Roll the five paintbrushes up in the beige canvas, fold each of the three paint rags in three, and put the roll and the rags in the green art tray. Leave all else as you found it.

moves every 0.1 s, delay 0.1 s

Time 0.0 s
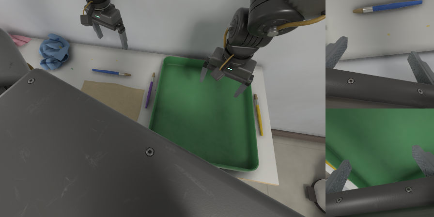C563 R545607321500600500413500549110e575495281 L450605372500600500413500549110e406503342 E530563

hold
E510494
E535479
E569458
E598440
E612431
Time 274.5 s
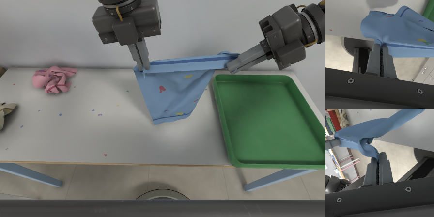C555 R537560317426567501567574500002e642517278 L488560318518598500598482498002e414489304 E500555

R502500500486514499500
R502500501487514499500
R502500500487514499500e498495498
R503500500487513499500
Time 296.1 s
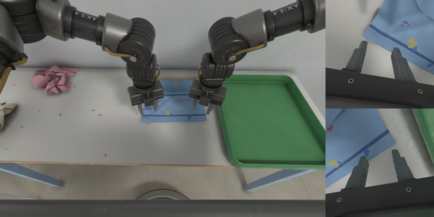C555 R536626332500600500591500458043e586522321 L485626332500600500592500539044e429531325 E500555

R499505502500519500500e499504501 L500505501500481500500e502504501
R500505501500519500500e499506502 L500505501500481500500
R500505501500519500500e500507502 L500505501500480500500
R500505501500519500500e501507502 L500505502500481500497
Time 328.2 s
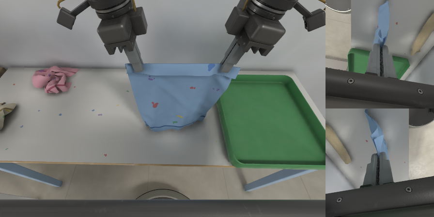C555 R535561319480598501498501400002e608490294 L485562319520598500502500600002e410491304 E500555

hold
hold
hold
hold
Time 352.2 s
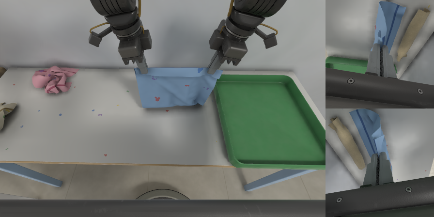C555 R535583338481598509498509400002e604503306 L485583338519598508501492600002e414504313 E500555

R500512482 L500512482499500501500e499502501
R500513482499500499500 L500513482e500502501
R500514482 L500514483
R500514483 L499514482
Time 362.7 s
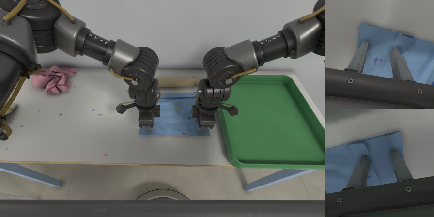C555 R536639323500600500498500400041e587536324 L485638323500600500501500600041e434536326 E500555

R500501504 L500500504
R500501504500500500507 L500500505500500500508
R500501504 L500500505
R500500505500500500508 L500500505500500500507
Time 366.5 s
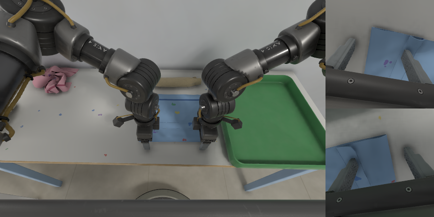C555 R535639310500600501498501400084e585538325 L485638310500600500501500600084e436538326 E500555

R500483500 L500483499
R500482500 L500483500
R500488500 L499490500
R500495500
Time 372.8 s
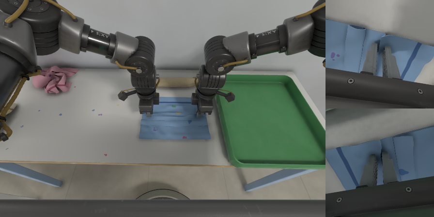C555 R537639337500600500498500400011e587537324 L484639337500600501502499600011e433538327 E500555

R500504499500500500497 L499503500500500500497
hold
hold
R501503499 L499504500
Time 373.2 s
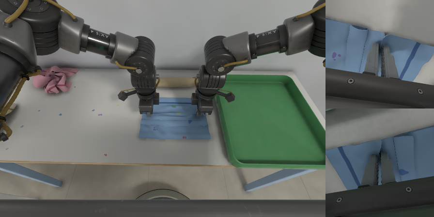C555 R537639337500600500498500400007e587537324 L484639337500600501502499600006e433538327 E500555

R501503499499500500497 L499504500499500500497
hold
R500500501500500500505 L500500501500500500505
hold
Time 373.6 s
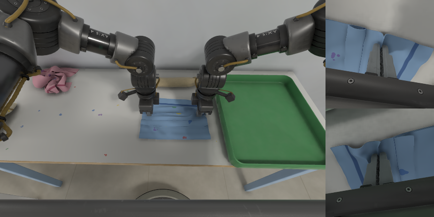C555 R537639337500600500498500400002e587537324 L484639337500600500502500600002e433538326 E500555

hold
hold
hold
R500501499500500500497 L500501500500500500497
hold
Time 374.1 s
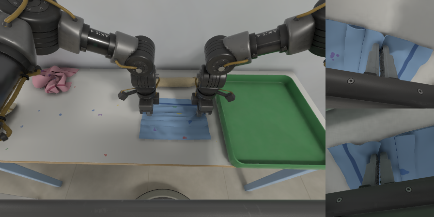C555 R537639337500600500498500400005e587537324 L484639337500600501502499600004e433538326 E500555

hold
R500500500 L500501500500500500504
hold
hold
R500501500500500500504
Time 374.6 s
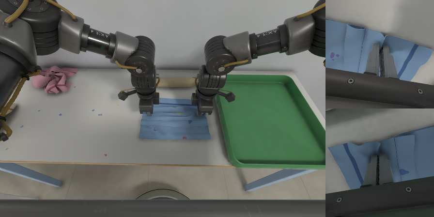C555 R537639337500600500498500400002e587537324 L484639337500600501502499600003e433538326 E500555

L500500500500500500504
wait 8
L500501500
hold
hold
R500491500 L500491500
R500482499 L500481500
R500475499 L499474500
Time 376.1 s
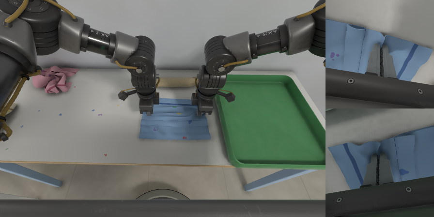C555 R537637336500600500498500400002e587534323 L484637337500600501502499600002e432535326 E500555

R500474499 L499474499
R501472501499500500500 L499472501
R501470503 L500470503
R501468504 L500468504
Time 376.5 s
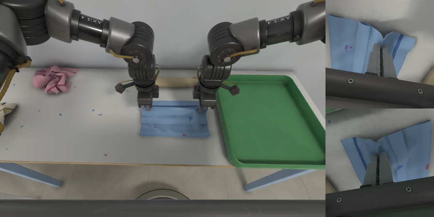C555 R537627337500600500498500400002e589527322 L484627338501600501502499600002e430528325 E500555

R500468504e500475493 L500468504e500475494
R500468505 L499467504
R500468505 L499467505
R501468504 L499468505
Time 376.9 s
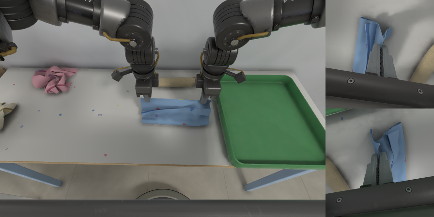C555 R537614338500600500498500400002e590518319 L484614339501600501502499600002e430519322 E500555

R501468505 L500469506
R501467509501500500500 L500467509
R500467514 L500467513501500501500
R501467516502500499500 L500466516
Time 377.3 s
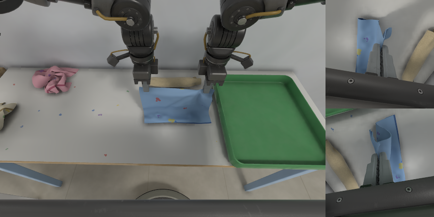C555 R537602341499600501498501400002e590511316 L484601342501600501502499600002e430511319 E500555

R501466517e492477491 L500466517502500500500
R501466517502500500500e491474489 L500466517e508475488
R500466517502500500500e488471488 L500467517502500500500e512471485
R500471517e487477490 L500471518e514476487
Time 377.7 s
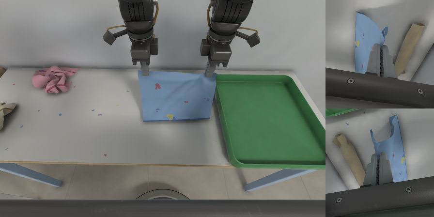C555 R537588348500600503498503400002e587501312 L484588349501600502502498600002e433501315 E500555

R501477518502500500500 L500477518502499501500
R501481520 L500481520
R501483519 L500483519502500500500
R500488512501500499500 L500488512
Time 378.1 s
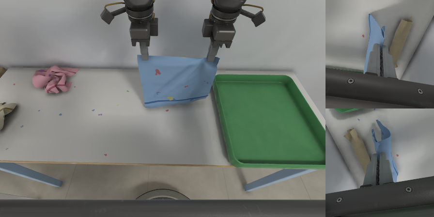C555 R537579355499600504498504400002e582496310 L484579356500600504501496600002e438497312 E500555

hold
R500499500
hold
hold
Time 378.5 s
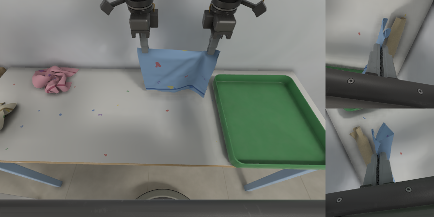C555 R537577357500600505499505400002e581496310 L484577358500600506502494600002e438497312 E500555

hold
hold
R500500500
R501501500
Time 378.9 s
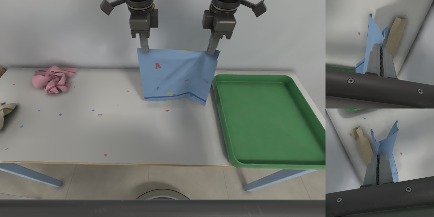C555 R537577357500600505498505400002e581496310 L484577358500600506501494600002e438497312 E500555

hold
hold
hold
hold
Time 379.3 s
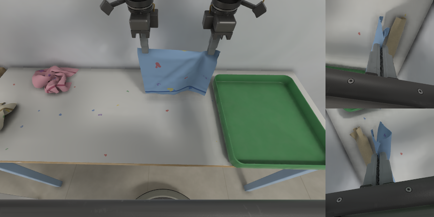C555 R538577357500600505498505400002e581496310 L484577358500600506501494600002e438497312 E500555

hold
hold
hold
hold
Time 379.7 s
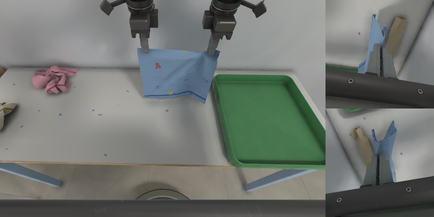C555 R538577357500600505498505400002e581496310 L484577358500600506501494600002e438497312 E500555

hold
hold
hold
hold
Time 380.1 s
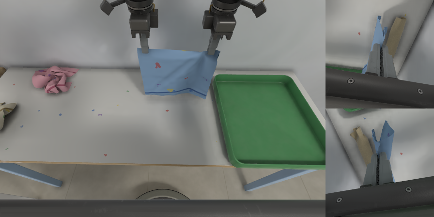C555 R538577357500600505498505400002e581496310 L484577358500600506501494600002e438497312 E500555

hold
hold
hold
hold
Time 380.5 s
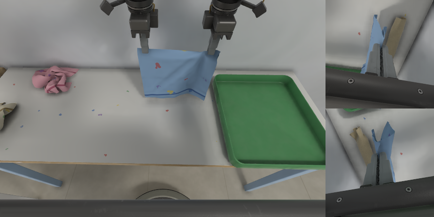C555 R538577357500600505498505400002e581496310 L484577358500600506501494600002e438497312 E500555

hold
hold
hold
hold
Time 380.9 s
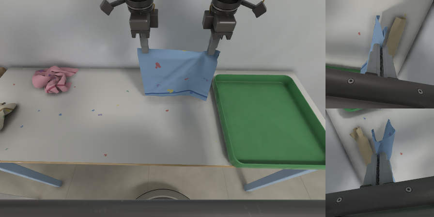C555 R538577357500600505498505400002e581496310 L484577358500600506501494600002e438497312 E500555

hold
hold
hold
hold
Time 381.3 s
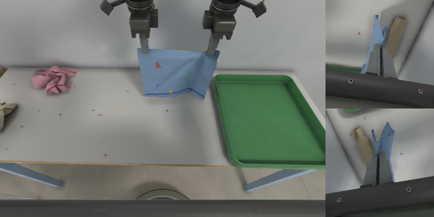C555 R538577357500600505498505400002e581496310 L484577358500600506501494600002e438497312 E500555

hold
hold
hold
hold
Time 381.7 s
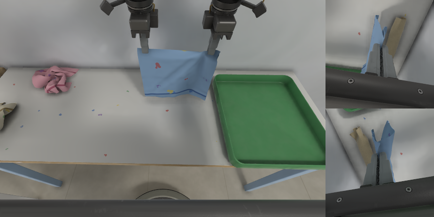C555 R538577357500600505498505400002e581496310 L484577358500600506501494600002e438497312 E500555

hold
hold
hold
hold
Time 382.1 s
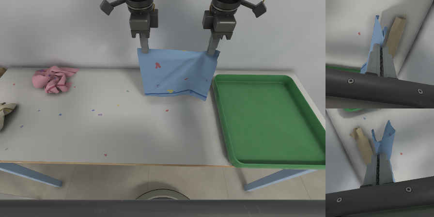C555 R538577357500600505498505400002e581496310 L484577358500600506501494600002e438497312 E500555

hold
hold
hold
hold
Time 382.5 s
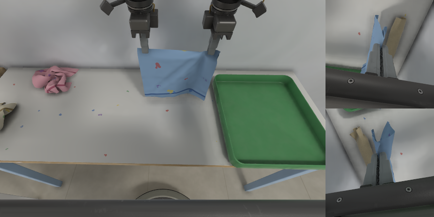C555 R538577357500600505498505400002e581496310 L484577358500600506501494600002e438497312 E500555

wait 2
R500505498 L499505498
R500510497 L499510497
R500514496 L499514496
R500514495 L500514495
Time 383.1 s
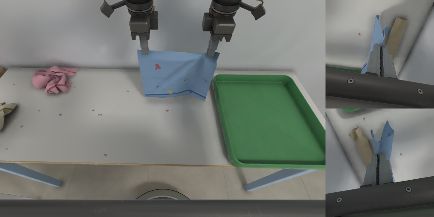C555 R537579357500600505498505400002e582497311 L484579358500600506501494600002e438498312 E500555

R500514490 L500514490
R500514485 L499514485
R500513482 L499514482
R500513482 L499513482
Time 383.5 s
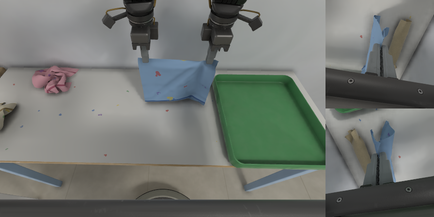C555 R537585353500600505498505400002e584500312 L484584354500600506501494600002e435500314 E500555

R500512483499500500500 L499512483499500500500
R500512483e506502500 L499511483
R500510483498500500500 L499510483498500500500
R500510483 L499510484
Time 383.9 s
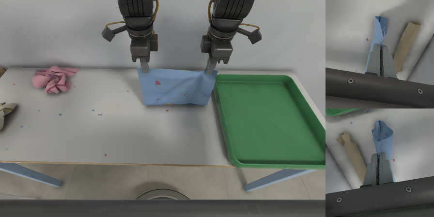C555 R537590346500600505499505400002e588502312 L484590346500600505501495600002e430503315 E500555

R500511483 L499511484
R500512483499500500500 L500512483499500501500e498503501
R500512483 L500513482e498503501
R500512483 L499512482e498504502
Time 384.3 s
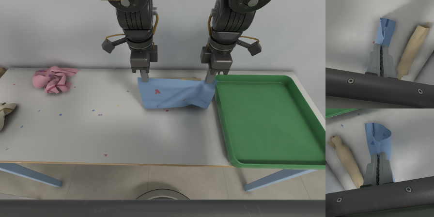C555 R537595339500600503498503400002e590504312 L484594340500600503501497600002e430504316 E500555

R500513482 L499512482499500500500e496506503
R500513482499500500500 L499512483e497506503
R500513483 L499513483499500500500e498506503
R500512483499500500500 L499513483499500500500
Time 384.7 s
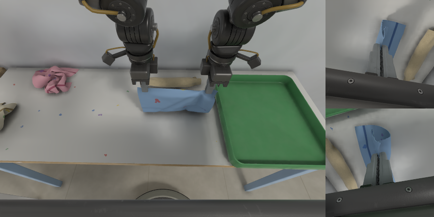C555 R537600332500600502498502400002e592506313 L484599333500600503501497600002e428506317 E500555

R500513483 L499514483
R500514483499500500500 L499514483
R500514484 L500514484499500500500
R500515484 L500514484
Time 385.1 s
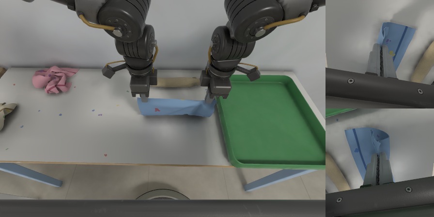C555 R537605326500600502498502400002e592510315 L484605327500600502501498600002e428510319 E500555

R500515484499500499500 L500514484
R500514484 L499514483
R500514483499500500500 L499515483499500500500
R500513485 L499514485
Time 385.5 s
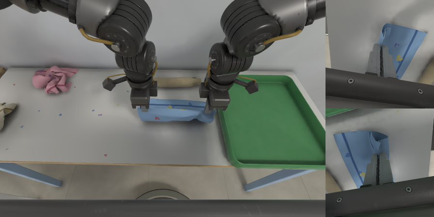C555 R537610320500600501498501400002e591512316 L484610321500600501501499600002e428513320 E500555

R500509490499500500500 L500509491
hold
L499500499
hold
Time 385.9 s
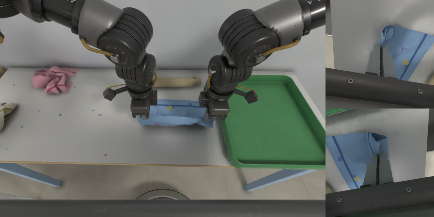C555 R537614316500600500498500400002e590515318 L484614317500600500501500600002e429516321 E500555

hold
R501500500
hold
hold
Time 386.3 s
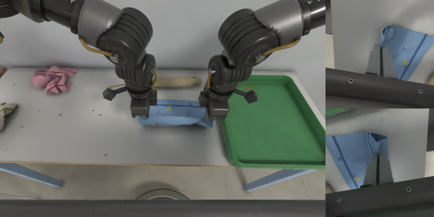C555 R537614316500600500498500400002e591515318 L483613317500600500501500600002e429516321 E500555

hold
R501501505e499498499 L500501507
R502502511 L501502515
R502502515 L501503519
R502502515 L501502520e503500500
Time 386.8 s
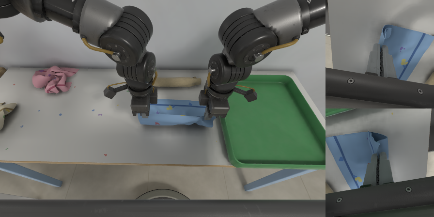C555 R537614319500600500498500400002e591515318 L484614321500600500501500600002e429516321 E500555

R502503514 L501502519
R502503514 L502502519
R501505513500500500500 L501505516499500500500
R501506512498500500500 L500507513498500500500
